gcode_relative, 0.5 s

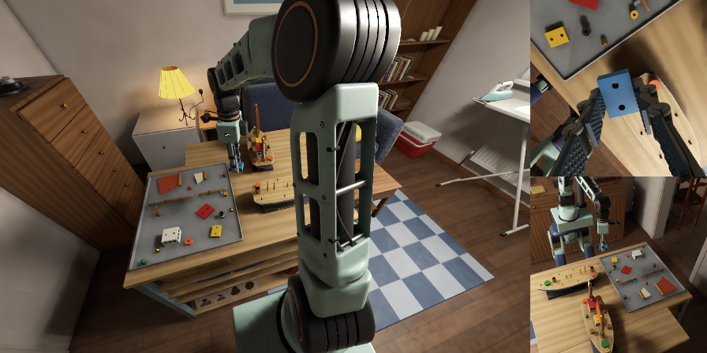R 512 78 1098, 1 1 -100, 95 -32 1, 35. Base. Head -16 45. Camera -2 113 1533, 68 -19 -71, -27 -96 0

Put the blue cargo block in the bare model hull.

G91 G1 X-1.0 Y-120.7 Z-15.1 A0.0 B0.1 C8.8 S0.5
